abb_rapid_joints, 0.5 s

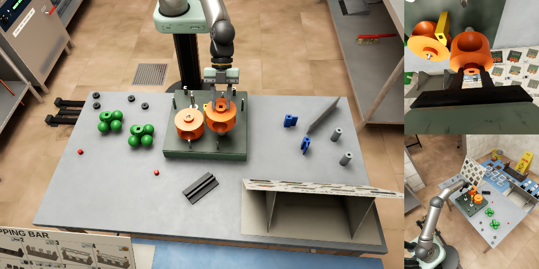R joints -31 50 -9 65 -16 34 37, 766 284 210, 60 0 -80, 0 100 0, 37. Torso joints 580. Base. Camera 1370 330 912, -56 -11 -82, -10 99 -7
MoveAbsJ [-30.5,49.6,-9.2,64.6,-15.9,33.6,37.2], vmax, fine, tool0;
g_MoveTo 37.1;
Set_torso [580.0];
Set_base [0.0,0.0,0.0];

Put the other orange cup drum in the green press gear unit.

MoveAbsJ [-31.6,53.3,-10.9,67.1,-16.4,27.7,39.8], vmax, fine, tool0;
g_MoveTo 26.1;
Set_base [0.0,0.2,0.0];
